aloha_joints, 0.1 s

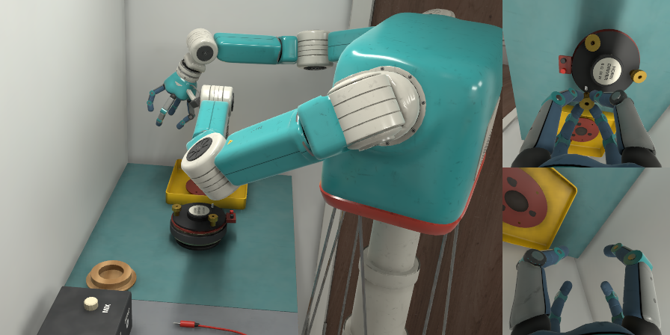R joints 67 24 -53 62 54 -72 34, 647 -120 212, 40 11 -91, 89 18 42, 70, tips 0 -41 123, 42 0 123, 0 42 123, -41 0 123. L joints 56 7 -55 75 -130 97 147, 436 -3 122, 0 -1 -100, 15 99 -1, 17, tips 0 16 123, 14 0 123, 0 -14 123, -16 0 123. Torso joints 614. Base. Camera -169 1128 801, 37 -82 -44, -90 -44 7
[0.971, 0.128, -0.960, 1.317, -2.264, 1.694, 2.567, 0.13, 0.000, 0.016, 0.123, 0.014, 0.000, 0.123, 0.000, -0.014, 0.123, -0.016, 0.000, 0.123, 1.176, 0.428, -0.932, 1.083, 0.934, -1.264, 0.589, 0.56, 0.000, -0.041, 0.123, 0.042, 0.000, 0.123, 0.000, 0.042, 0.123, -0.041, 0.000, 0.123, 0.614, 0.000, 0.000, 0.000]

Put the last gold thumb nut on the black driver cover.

[0.978, 0.115, -0.965, 1.285, -2.272, 1.682, 2.568, 0.02, 0.000, 0.009, 0.120, 0.002, 0.000, 0.117, 0.000, -0.003, 0.117, -0.004, 0.000, 0.117, 1.176, 0.428, -0.932, 1.083, 0.935, -1.263, 0.589, 0.56, 0.000, -0.042, 0.123, 0.042, 0.000, 0.124, 0.000, 0.042, 0.123, -0.041, 0.000, 0.123, 0.614, 0.000, 0.000, 0.000]
